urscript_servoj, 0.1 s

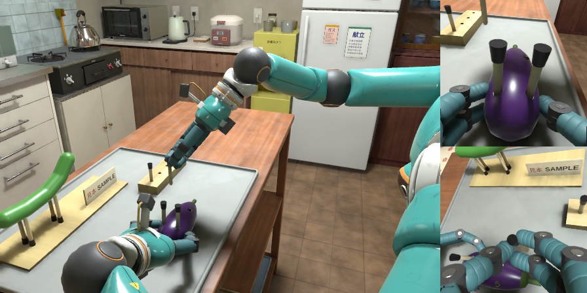R joints 108 18 -54 86 58 -71 144, 536 235 132, 34 59 -74, 59 -74 -32, 0, tips 0 -8 145, 12 10 147, -12 3 144. L joints 14 64 20 107 -61 65 -153, 462 317 38, 37 -81 -45, -91 -42 1, 45, tips 0 31 145, 12 -31 146, -12 -31 146. Torso joints 349. Base. Camera 72 643 450, 59 -69 -43, -76 -65 1
servoj([1.8907, 0.3162, -0.9357, 1.5036, 1.0084, -1.2401, 2.5089]) # right
rq_move(255) # right
set_thumb([0.000, -0.008, 0.145]) # right
set_index([0.012, 0.010, 0.147]) # right
set_middle([-0.012, 0.003, 0.144]) # right
servoj([0.2492, 1.1113, 0.3535, 1.8638, -1.0705, 1.1334, -2.6686]) # left
rq_move(165) # left
set_thumb([0.000, 0.031, 0.145]) # left
set_index([0.012, -0.031, 0.146]) # left
set_middle([-0.012, -0.031, 0.146]) # left
set_torso([0.349])
set_base([0.000, 0.000, 0.0000])

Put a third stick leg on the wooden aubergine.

servoj([1.9047, 0.2624, -0.9535, 1.5656, 0.9486, -1.2873, 2.6230]) # right
set_thumb([0.000, -0.002, 0.142]) # right
set_index([0.012, 0.001, 0.144]) # right
set_middle([-0.012, 0.002, 0.144]) # right
servoj([0.2499, 1.1119, 0.3545, 1.8645, -1.0711, 1.1332, -2.6674]) # left
rq_move(195) # left
set_thumb([0.000, -0.002, 0.133]) # left
set_index([0.012, -0.003, 0.137]) # left
set_middle([-0.012, -0.003, 0.136]) # left
set_torso([0.348])
